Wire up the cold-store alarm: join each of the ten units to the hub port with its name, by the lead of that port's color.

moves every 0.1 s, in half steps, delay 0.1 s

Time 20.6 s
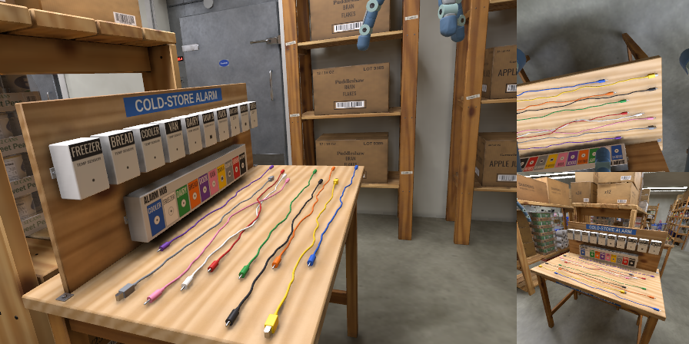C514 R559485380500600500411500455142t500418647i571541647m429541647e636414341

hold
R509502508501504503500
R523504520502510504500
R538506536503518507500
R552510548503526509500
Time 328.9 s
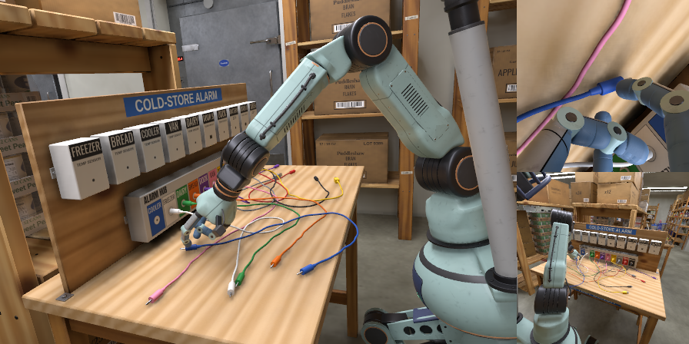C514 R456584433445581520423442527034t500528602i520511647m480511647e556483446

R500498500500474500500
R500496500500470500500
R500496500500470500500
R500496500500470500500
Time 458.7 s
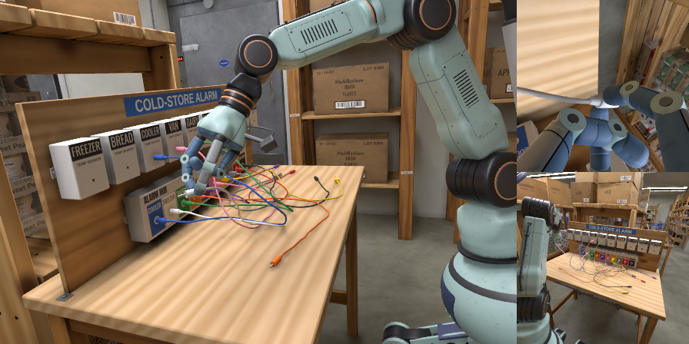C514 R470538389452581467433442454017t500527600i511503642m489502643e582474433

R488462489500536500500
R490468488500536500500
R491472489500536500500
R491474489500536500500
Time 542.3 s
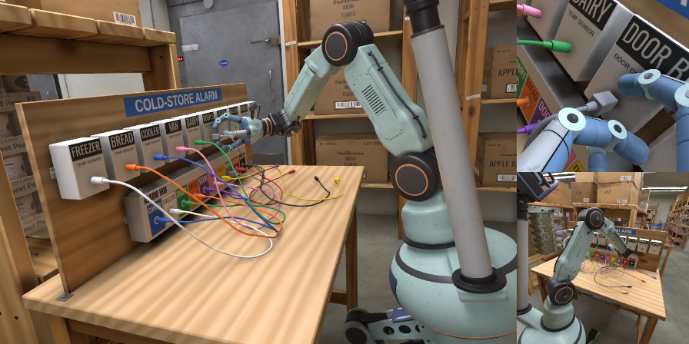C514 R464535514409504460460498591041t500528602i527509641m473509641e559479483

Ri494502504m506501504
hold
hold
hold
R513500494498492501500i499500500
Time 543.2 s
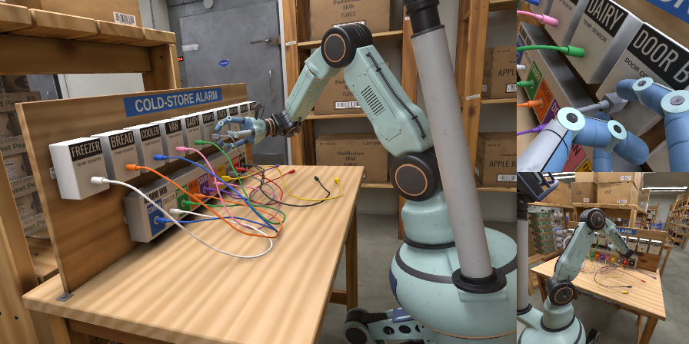C514 R468535512413502451451500587034t500528602i520511647m480511647e558480485

Rt500500501
R500500500t500500501
hold
Ri497499500m502498500
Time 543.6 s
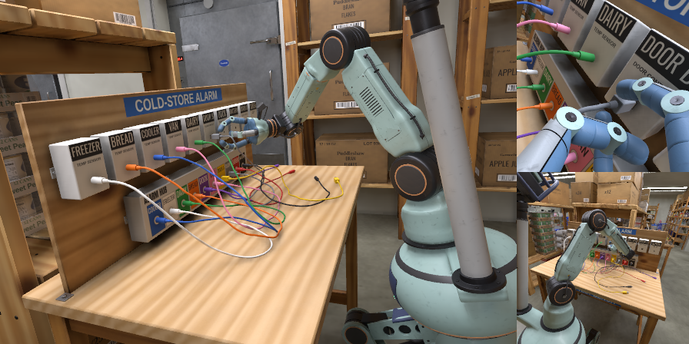C514 R470535511415500447447500585034t500528602i520511646m480512647e558481487

Ri494497498m506496498
Rt500500499
Ri494497498m506497498
Rt500500501i495497497m506497497
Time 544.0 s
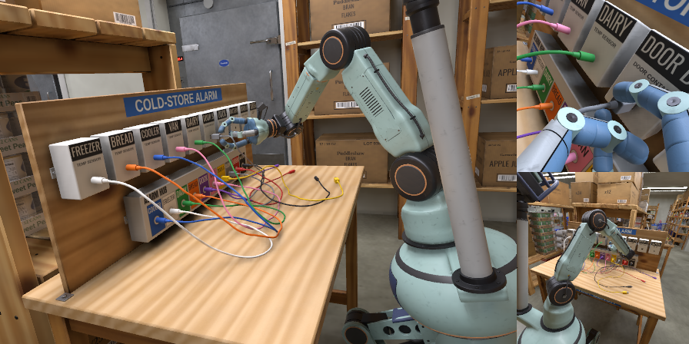C514 R470535511415500447447500585027t500528602i516509645m484509646e558481487

Rt500500501i495497497m506497497
Ri495497497m505497497
Ri495497497m505497497
Rt500500499i495497497m505497497
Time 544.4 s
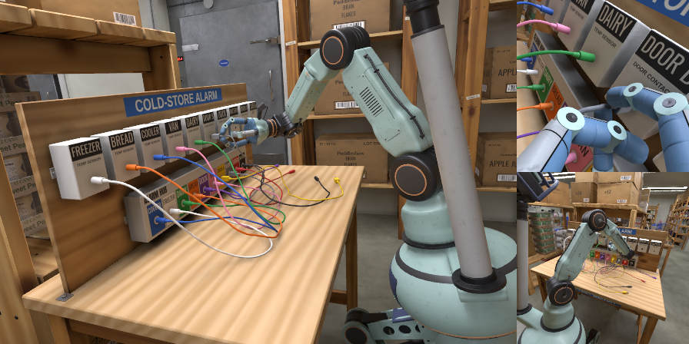C514 R470535511415500447447500585019t500528603i510506642m490506643e558481487

Ri495497497m505497497
hold
Rt500499500
hold
Rt500499499
R492500503
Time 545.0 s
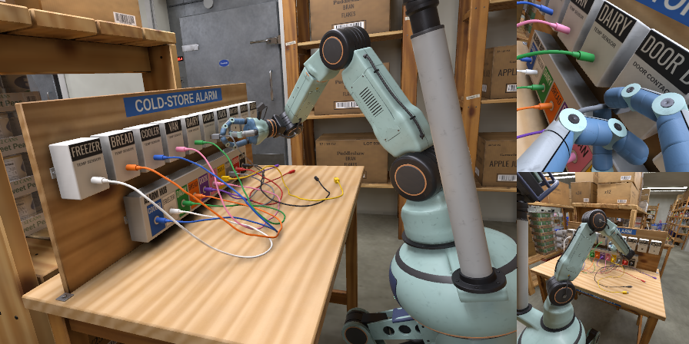C514 R470535511415500447447500585017t500528602i509505642m490505642e558481487

R481500507t500500498
R472500513t500500498i496500499m504500499
R465500515i497503500m504504500
R462502519i499506502m500506502
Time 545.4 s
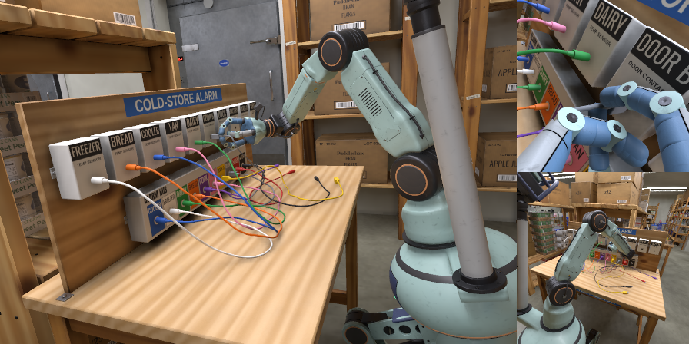C514 R467535512416500446446500584015t500527600i509499640m490498640e556482488

R459502521
R466502514
R474502507t500500499
R490502499
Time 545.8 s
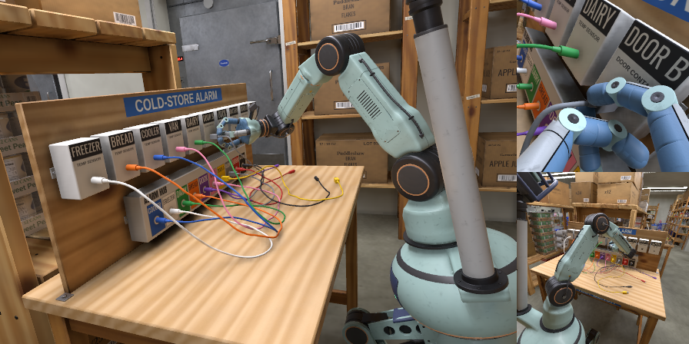C514 R463535515416500446446500584023t500527599i508488635m489488636e554485490

R504502495
R512502490t500499499i500508503m501508503
R515500490i499504502
R510500494t500500501i497499499m503499498
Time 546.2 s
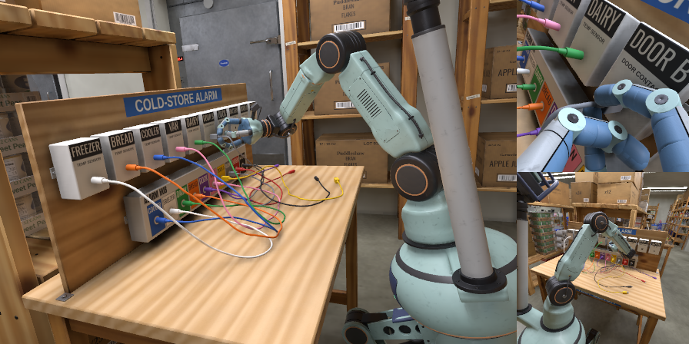C514 R466535513416500446446500584016t500527598i509497639m489497640e556483489

hold
Rm503500499
Rt500501501i498502500m502503500
Ri504503501m496502501
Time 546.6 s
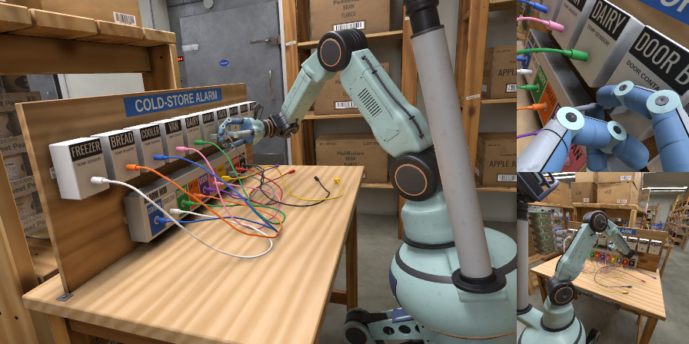C514 R467535512415500447447500585015t500527599i508498640m489497640e557482488

Rt500500499i504502500m496502500
Rt500499499m496501499
Ri504503500m497504500
Rt500499499i506507504m495508504
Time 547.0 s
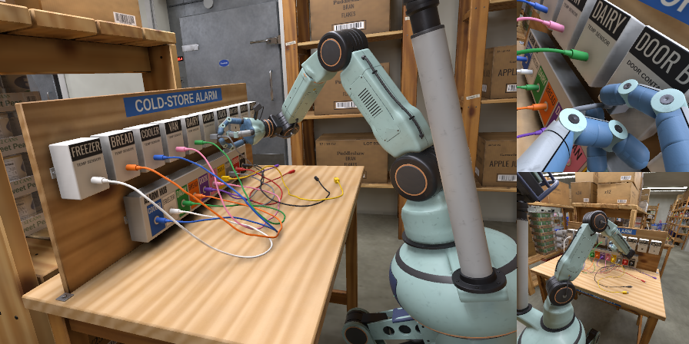C514 R467535512415500447447500585019t500527598i511500640m486499640e557482488

Ri505508504m496510504
Rt500501500i504507503m498507503
Rt500501501i503505503m499505502
Rt500501502
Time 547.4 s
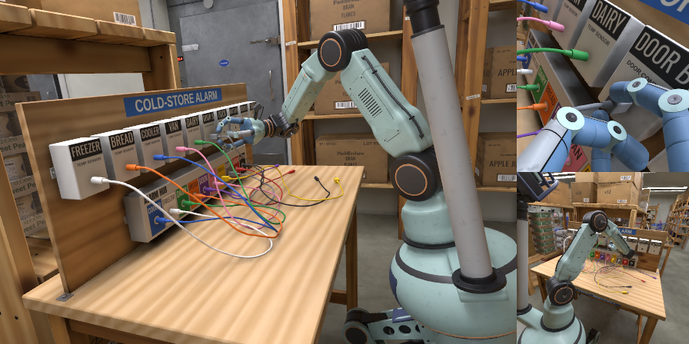C514 R467535512415500447447500585027t500527598i516507643m482508643e557482488

Ri502502502m499502502
Rt500500502i502502502m499501502
Rt500500503m499501502
Rt500501503i501501501m499501501
R502500503
R515500516
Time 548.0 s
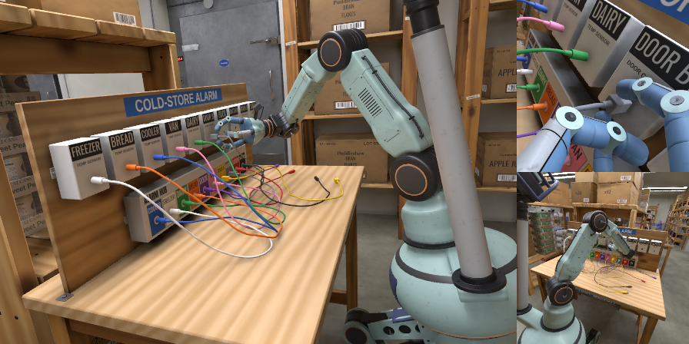C514 R467535512415500447447500585033t500528602i520511647m481511646e557482488

R530500533
R540498545504506495500
R540498553508510486500
R539500554511514479500
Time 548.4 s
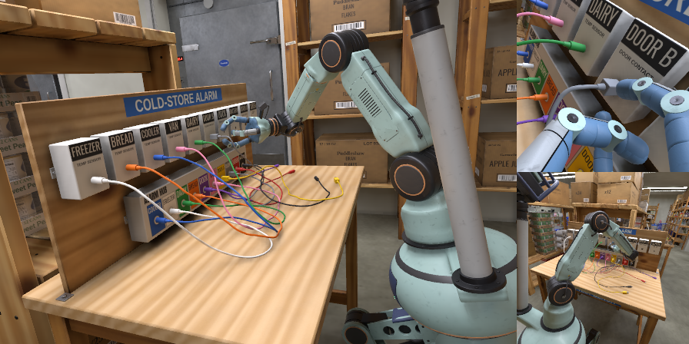C514 R472535519414502448448500586034t500529603i520511647m480512646e559482490

R534502557513518475500
R533504560513520473500
R533508560513522473500
R531512561513522473500
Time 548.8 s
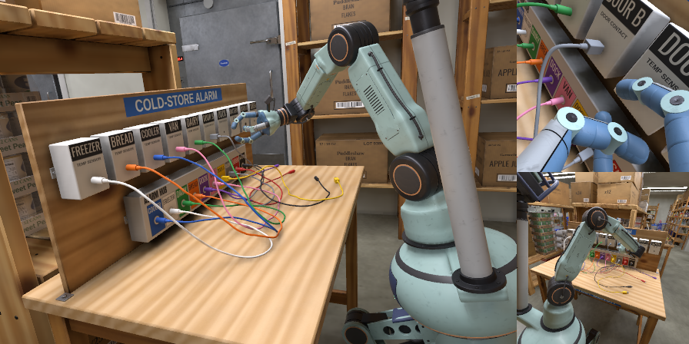C514 R480536532411522460459501591034t500529603i520511647m480512646e564479487

R532516565514520470500
R532518565513520473500
R531520568513522473500
R531522568513522473500
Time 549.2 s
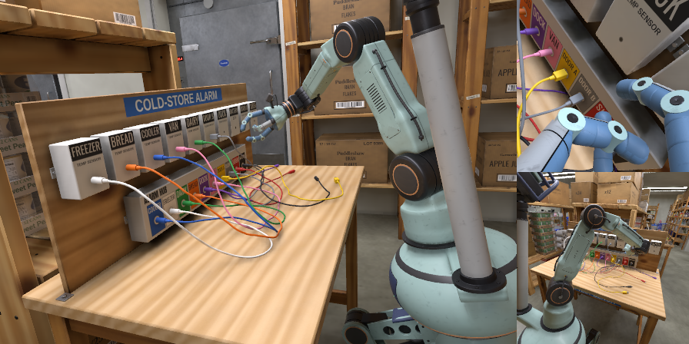C514 R487540546413543477474498597034t500529603i520511647m480512646e567477485

R529522569515520472500
R528526567515520472500
R525528567513520473500
R524528565513520473500
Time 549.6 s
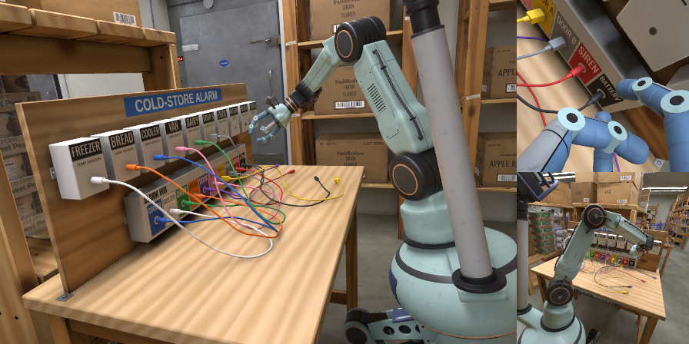C514 R494546562422562496488492599034t500529603i520511647m480512646e568477487

R524528565515522472500
R522528562513522473500
R522530562513520473500
R521532560514520470500
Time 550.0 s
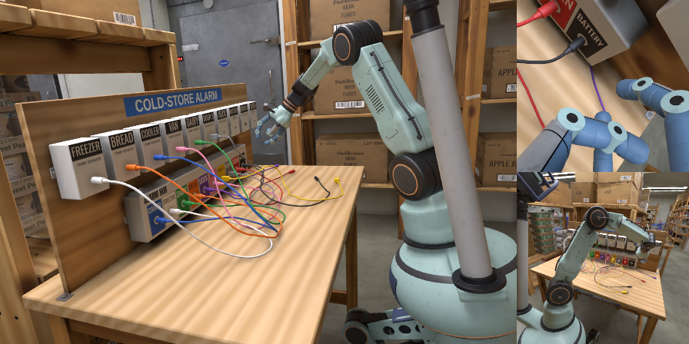C514 R500552576436576513501484599034t500529603i520511647m480512646e566479489

R521532555513520473500
R518530550513520473500
R517530549513520473500
R513530546515522472500
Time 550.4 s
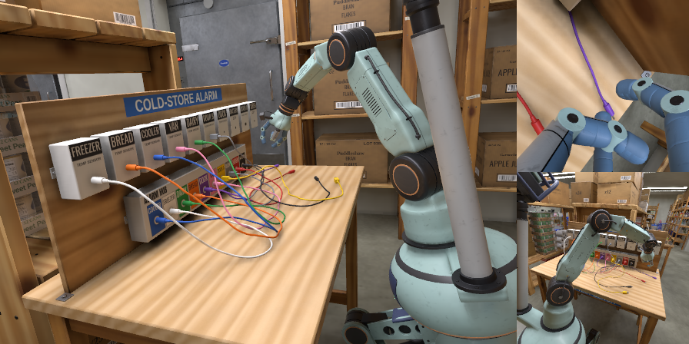C514 R505560589457585529511473596034t500529603i520511647m480512646e563482494

R511530540515522472500
R509528537515520472500
R509526532513520473500
R507526526513520473500
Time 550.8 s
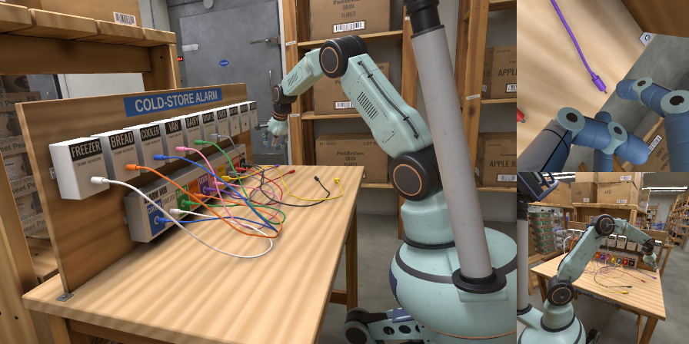C514 R509566599480588543519460590034t500529603i520511647m480512646e558487497

R504524521513520473500
R502520515513518473500
R501514509511516476500
R500508504509512485500
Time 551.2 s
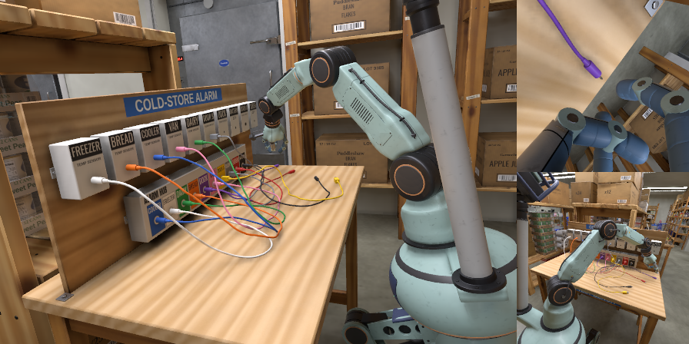C514 R510571604505585552522448583034t500529603i520511647m480512646e552493501

R499506503507508489500
R500504500503506493500
hold
hold
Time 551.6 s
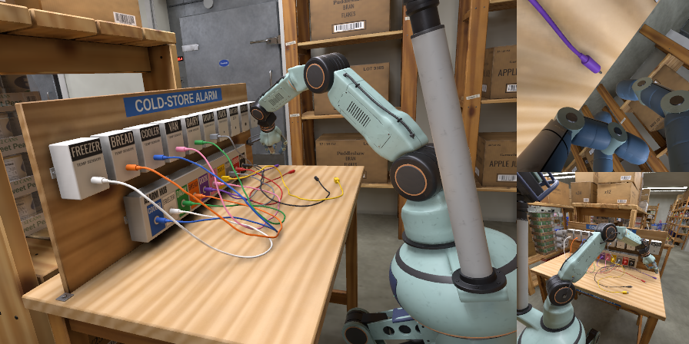C514 R511572605516582556523442578034t500529603i520511647m480512646e548496502

hold
R498514504
R496530505502504499500
R495542508502506499500
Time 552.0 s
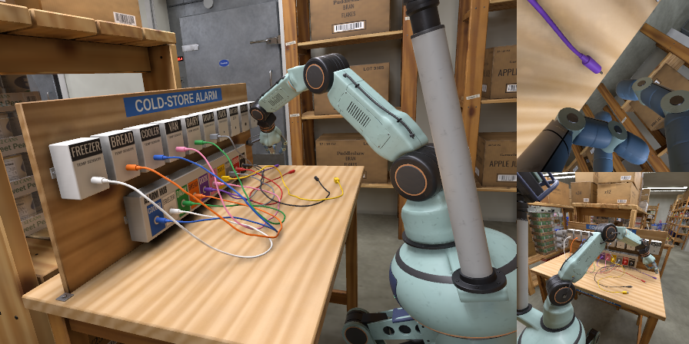C514 R511573605516582555523442578034t500529603i520511647m480512646e548497502

R495544508500506500500
R497544507
R498540504
R499528503
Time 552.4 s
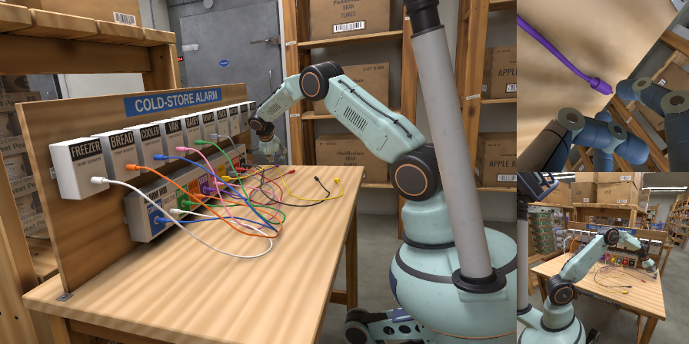C514 R510583607519581555526442577034t500529603i520511647m480512646e545502506

R500518500
R502508499
hold
hold
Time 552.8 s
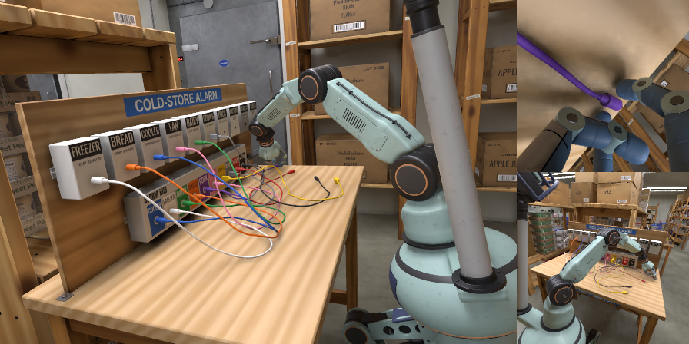C514 R510587607519581555526442577034t500529603i520511647m480512646e544503507

hold
Ri492496500m508495500
Ri483491492m516491492
Ri483490491m517490491
Ri483490490m517490490
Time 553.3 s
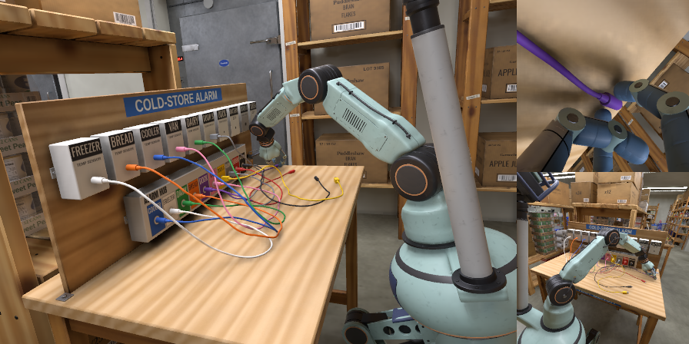C514 R510587607518581555526442577025t500529603i514509646m486508646e544503507

Ri483492489m517492489
Ri482494489m518495489
Ri482496489
Ri483498490
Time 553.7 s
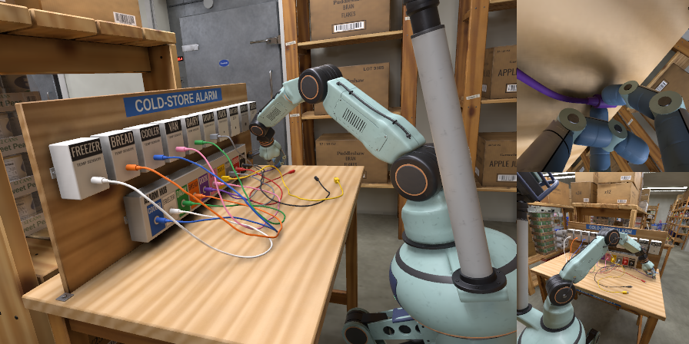C514 R510587607518581555526442577018t500529603i510501642m488502643e545503507

Rt500499498
hold
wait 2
R506482501500498500500
R513460501500496500500
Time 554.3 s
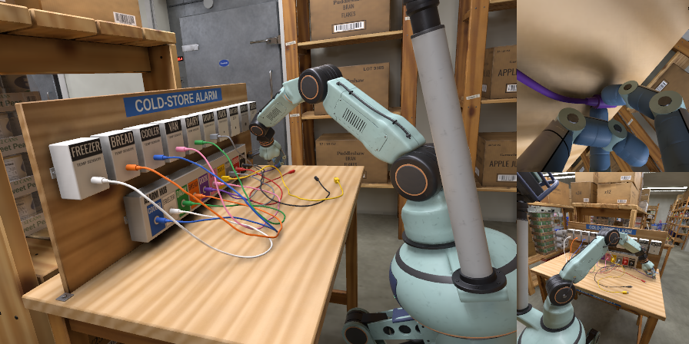C514 R510587607519581555526442577017t500528601i510501642m488502643e545503507

R518436495500486500500
R520420490500478500500
R519412481500472500500
R515410472500468500500
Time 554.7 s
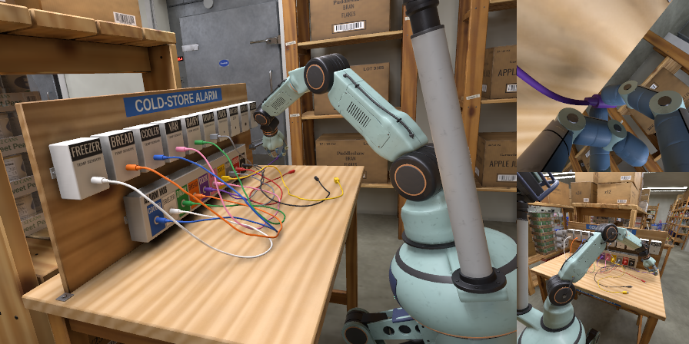C514 R513574606513581557518442579017t500528601i510501642m488502643e550495502

R508412460500468500500
R504416450500468500500
R497422443498466501500
R493428436497466499500
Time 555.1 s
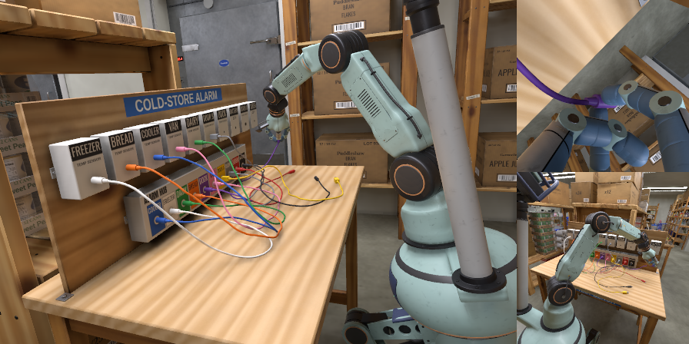C514 R515555598499581559498441581017t500528601i510501642m488502643e559482489

R487436430499466498500
R482440426500466500500
R479446421500466500500
R476454421497466499500
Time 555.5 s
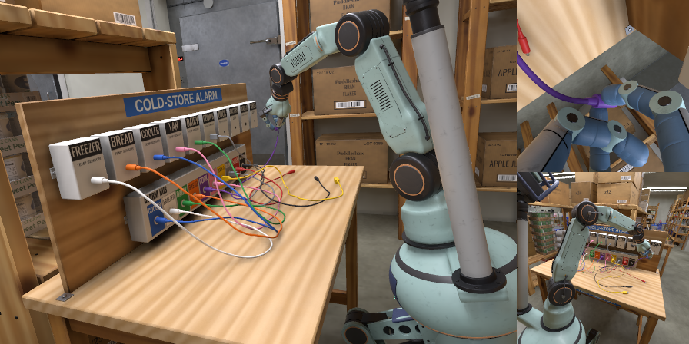C514 R512540582484581557477441577017t500528601i510501642m488502643e567473475

R471462421497466499500
R468466419497466499500
R466472420498466501500
R465476425498466501500
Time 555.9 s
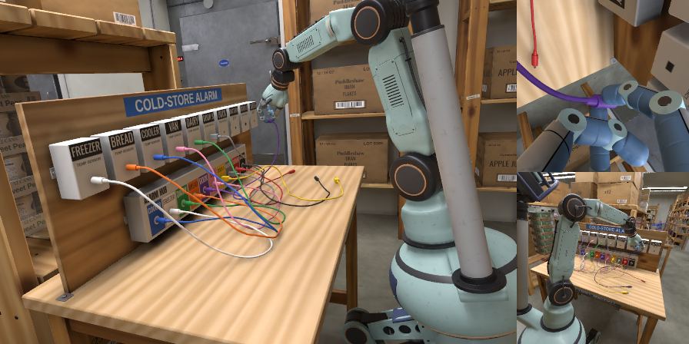C514 R505531565470581550458442569017t500528601i510501642m488502643e574469463

R465482430500466500500
R463486434499466498500
R463490441497466499500
R462496448498464501500
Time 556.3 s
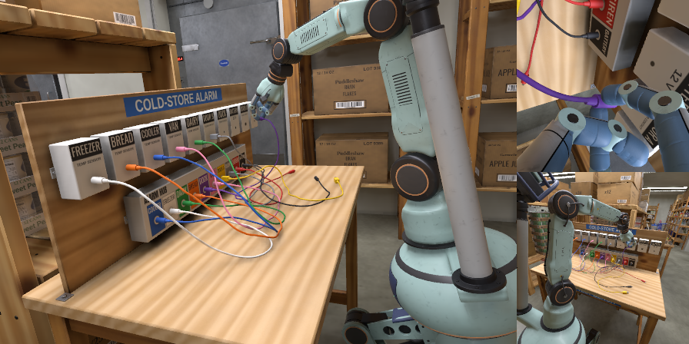C514 R497527548459581541442442556017t500528601i510501642m488502643e579467457

R464500459498464501500
R468504468498466501500
R470506479498470501500
R476508489500474500500
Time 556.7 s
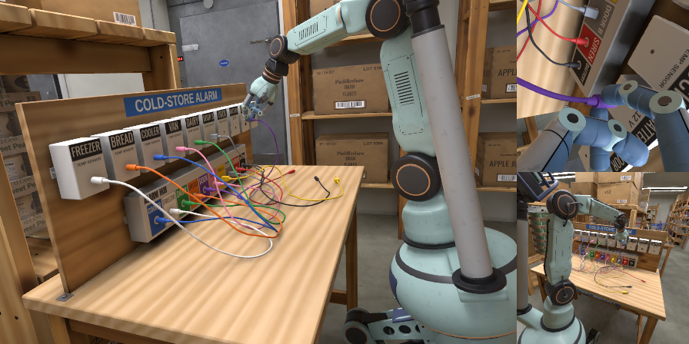C514 R489527539449581529429442540017t500528601i510501642m489502643e579467457

R482508497500478500500
R489506502498486501500
hold
R498500501500498500500
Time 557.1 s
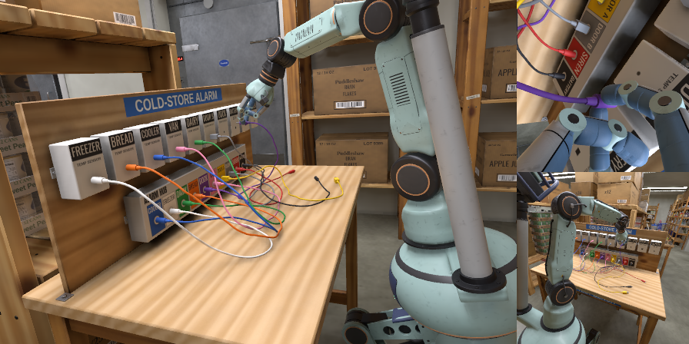C514 R485528537445581520424442528017t500528601i510501642m489502642e576468460

hold
hold
R492508495
R481516488499500498500
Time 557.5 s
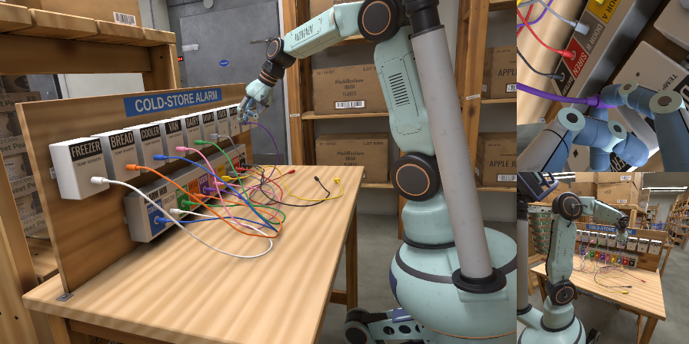C514 R485528537445581519423442527017t500528601i510501642m489502642e576468460

R472522485
R470524486501502497500
R474520488498502497500
R477512493
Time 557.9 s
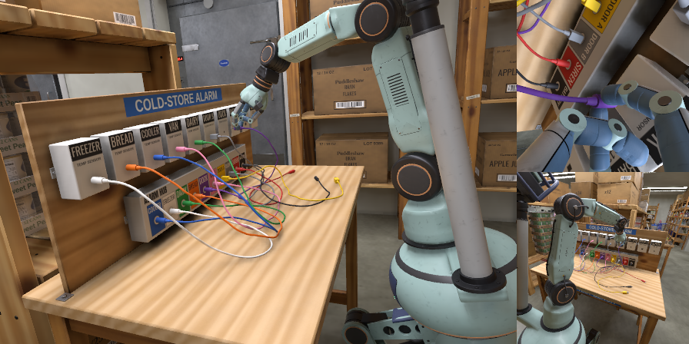C514 R479533534447582520423443528017t500528601i510501642m489502642e574469462

R481506500
R485502502
R488500503
R489500505
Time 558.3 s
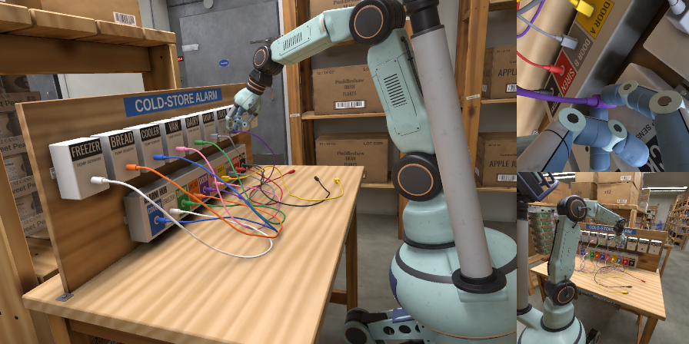C514 R475535534447583519422444529017t500528601i510501642m489502642e571470464

R489500505
R490500504
hold
hold
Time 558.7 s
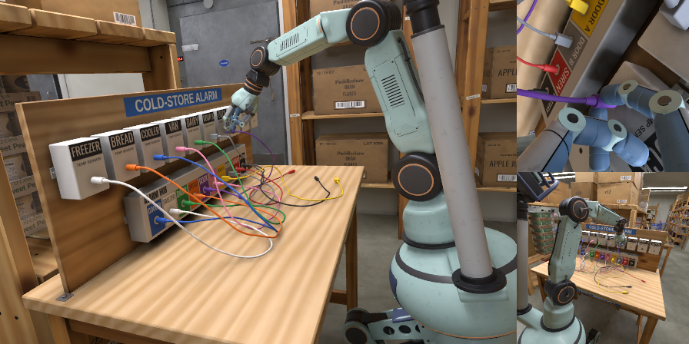C514 R473534535447583519422444529017t500528601i510500641m488501642e570470465

hold
R495500503
R490500504
R490500504
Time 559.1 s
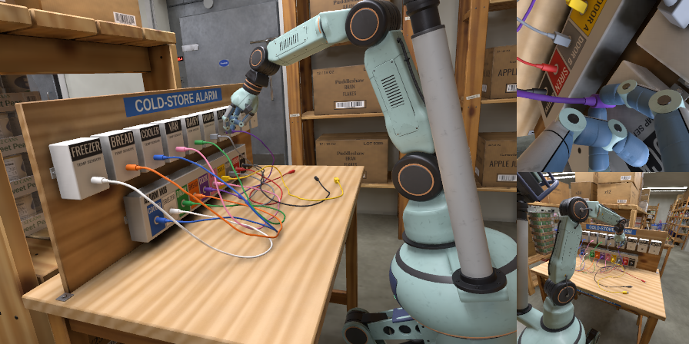C514 R472534535447583519422444529017t500528601i511500641m488500642e569470466

hold
R497500502
hold
hold
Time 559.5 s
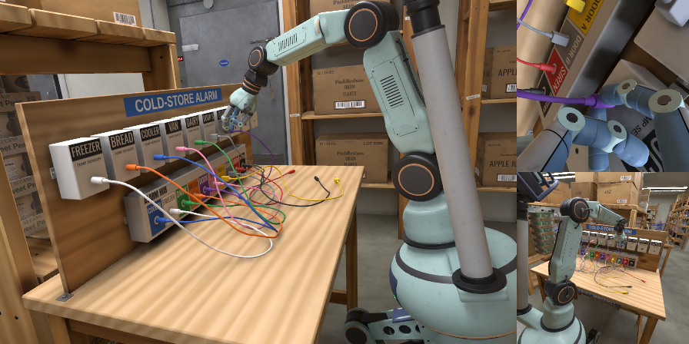C514 R472534535447583519422444529017t500528601i511499641m488500642e569471466

R498500501
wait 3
Ri508505499m492505499
hold
Rt500500501i508505499m492505499
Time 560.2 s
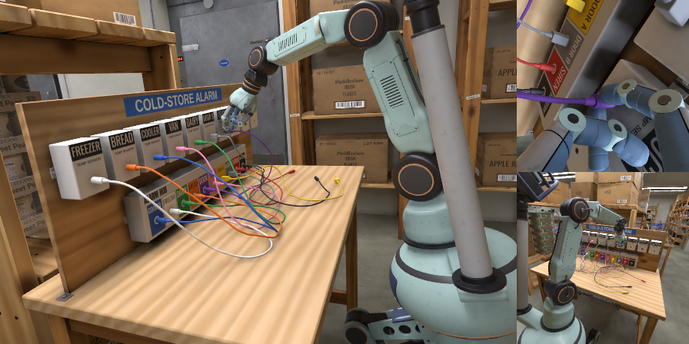C514 R472534535447583519422444529018t500528601i511499640m488500641e569471466

Ri511507501m491506500
Rt500501502i507507505m495506504
Ri501505505m499505505
Ri497503504m503503504
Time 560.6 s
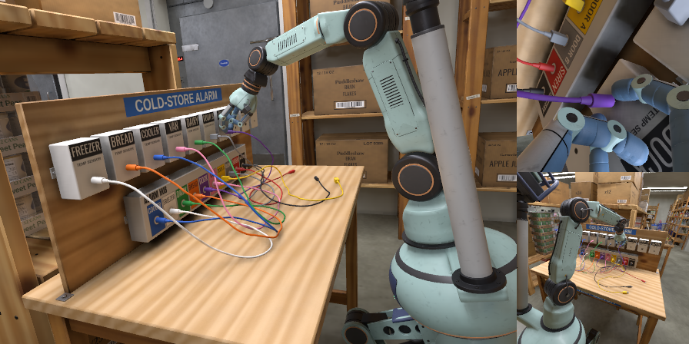C514 R471534535447583519422444529033t500528602i522507641m478507641e569471466

Ri497502503m502502503
hold
hold
Rm501500501
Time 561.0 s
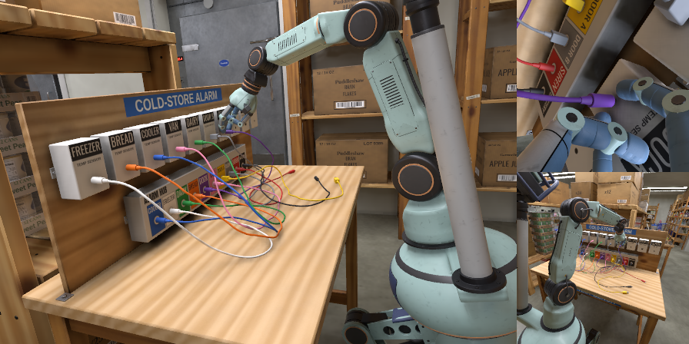C514 R471534535447583519422444529034t500529603i520511646m479511646e569471466

hold
R502502499
R512504497t500499499
R522506493501500502500
R528506492502500503500
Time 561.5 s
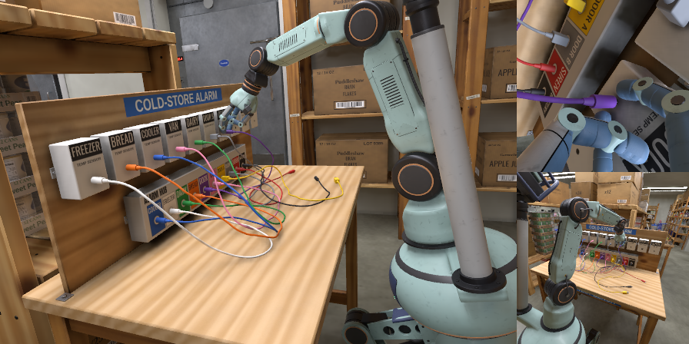C514 R472535535447583519422444529034t500529603i520511646m480511647e569470466

R528506492502500503500
R518506495t500500501
hold
Rt500501500
